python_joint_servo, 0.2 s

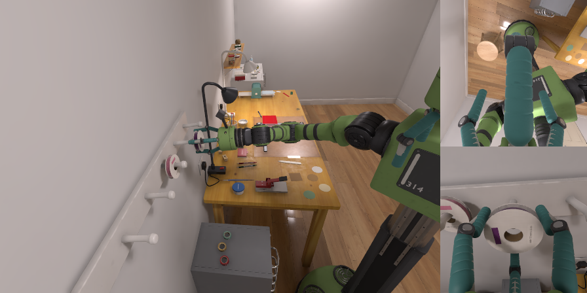R joints -15 62 33 124 3 -71 -151, 467 -591 1309, 70 -70 -12, -58 -66 48, 74. L joints 152 1 -106 63 151 -108 63, 348 -31 1489, 0 0 -100, 0 -100 0, 102. Torso joints 887. Camera 760 -10 1731, -46 -68 -57, -79 61 -8
right.servo_j([-0.261, 1.084, 0.569, 2.172, 0.057, -1.232, -2.631])
right.gripper.move(0.074)
left.servo_j([2.655, 0.020, -1.847, 1.095, 2.644, -1.883, 1.094])
left.gripper.move(0.102)
torso.move(0.887)

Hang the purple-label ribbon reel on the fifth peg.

right.servo_j([-0.240, 1.105, 0.542, 2.123, 0.058, -1.201, -2.618])
right.gripper.move(0.073)
